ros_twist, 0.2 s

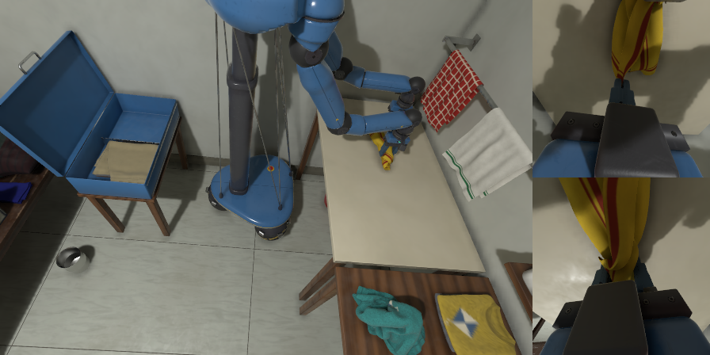R 588 -114 308, 0 0 -100, 100 0 0, 39. L 619 34 361, 0 0 -100, -99 17 0, 2. Base. Camera -56 -966 1215, 6 58 -81, 99 3 10

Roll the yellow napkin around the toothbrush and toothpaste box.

right_twist: {linear: {x: 0.000, y: 0.000, z: 0.000}, angular: {x: 0.00, y: 0.00, z: 0.00}}
right_gripper: {position: 0.033}
left_twist: {linear: {x: -0.082, y: 0.005, z: 0.011}, angular: {x: 0.01, y: 0.03, z: 0.24}}
left_gripper: {position: 0.000}
cmd_vel: {linear: {x: 0.000, y: 0.000}, angular: {z: 0.00}}
